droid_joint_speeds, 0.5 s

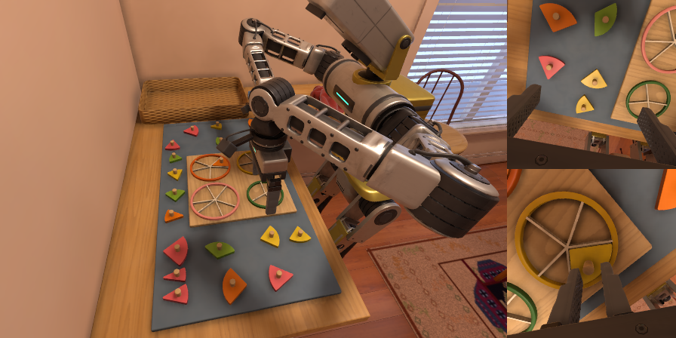R joints 108 33 -114 131 -87 70 -55, 299 -100 915, 0 -1 -100, -52 -86 0, 22. L joints 120 55 -101 108 -69 98 -127, 400 239 1076, 0 0 -100, 0 -100 0, 110. Torso joints 395. Base. Camera 531 640 1497, -19 -73 -66, -97 22 4

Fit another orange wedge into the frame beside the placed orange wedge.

[0.16, 0.71, -0.20, 0.23, -0.07, 0.10, -0.53, 0.71, -0.01, 0.00, 0.00, 0.01, -0.01, -0.01, 0.00, 0.00, 0.003, 0.000, 0.000, 0.000]
